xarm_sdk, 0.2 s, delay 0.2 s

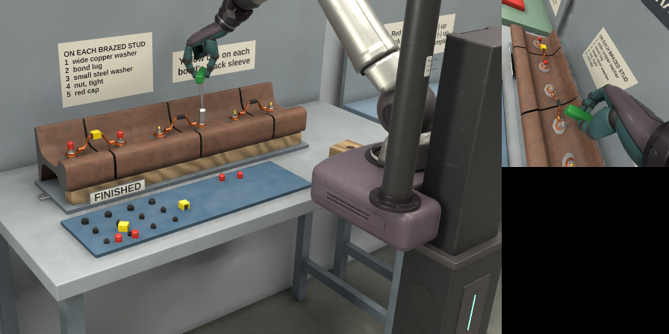R 683 60 1041, 0 -1 -100, 73 69 0, 14, tips 14 33 123, 23 61 125, 8 62 125, -10 43 56, -22 42 51. Base. Camera -711 1003 1539, 71 -57 -41, -61 -79 4
arm.set_servo_cartesian([683.4, 60.4, 1041.5, -179.8, 0.5, 133.4])
arm.set_gripper_position(124)
arm.move_thumb(14.5, 32.8, 123.5)
arm.move_index(23.4, 61.2, 124.9)
arm.move_middle(7.8, 62.5, 125.1)
arm.move_ring(-10.1, 43.2, 55.9)
arm.move_little(-21.8, 41.9, 50.9)
base.move(0.0, 0.0, 0.0)

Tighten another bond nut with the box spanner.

arm.set_servo_cartesian([683.8, 58.3, 1037.1, -179.8, 0.6, 79.1])
arm.set_gripper_position(1)
arm.move_thumb(19.4, 61.8, 111.5)
arm.move_index(20.4, 46.1, 119.9)
arm.move_middle(6.2, 49.4, 119.1)
arm.move_ring(-10.2, 43.1, 55.5)
arm.move_little(-21.4, 41.7, 51.2)
base.move(-0.2, -0.1, 0.0)
